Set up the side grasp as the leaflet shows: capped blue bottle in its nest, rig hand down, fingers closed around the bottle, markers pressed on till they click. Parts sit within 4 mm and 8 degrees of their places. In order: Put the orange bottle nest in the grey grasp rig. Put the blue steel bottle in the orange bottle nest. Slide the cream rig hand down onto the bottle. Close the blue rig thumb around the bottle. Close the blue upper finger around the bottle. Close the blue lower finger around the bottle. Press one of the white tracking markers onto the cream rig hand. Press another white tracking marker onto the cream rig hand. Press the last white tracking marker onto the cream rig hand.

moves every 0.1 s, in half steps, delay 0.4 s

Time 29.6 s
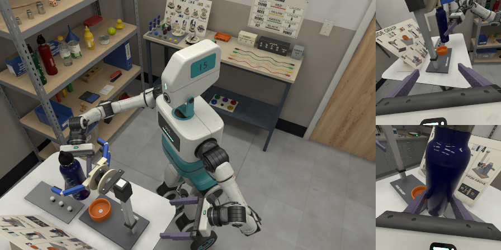C546 R401752399514550415401500484073e401757522 L489748369411543514520509598128e577785383

R535498480
R517498493
hold
R500498502
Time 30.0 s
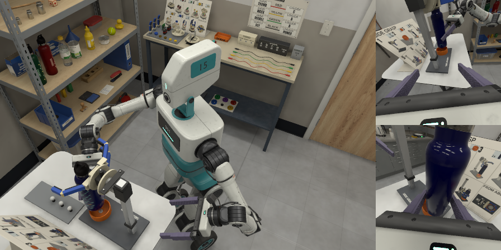C546 R417752388516550415402500482073e403756512 L489748369411543514520509598128e577785383

R500498500
hold
R499502496
R501508494
R501512496
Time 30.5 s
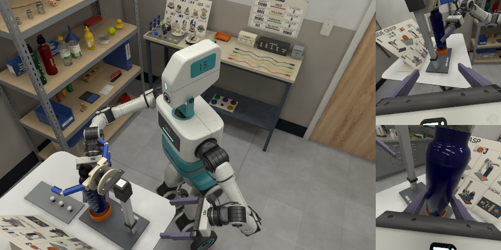C546 R420752387516550415402500482073e403756509 L489748369411543514520509598128e577786383

R500514498
R500518500
R500522500
R500522500
